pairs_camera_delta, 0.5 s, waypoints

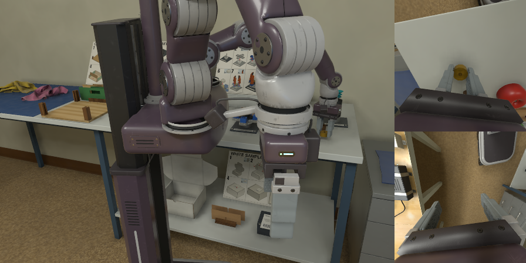R 116 106 444, 5 92 39, 12 -40 91, 94. L 523 5 1254, 6 92 39, -75 -22 63, 32. Base. Camera 557, -5 -92 -39

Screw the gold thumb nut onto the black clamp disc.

R: position x=+0 y=+0 z=+0 rotation rx=+0.0 ry=+0.0 rz=-0.1 | L: position x=-26 y=-38 z=-39 rotation rx=-2.2 ry=-42.7 rz=-18.0 grip=-32 | base forward=+0 left=+0 turn_left=+0.0
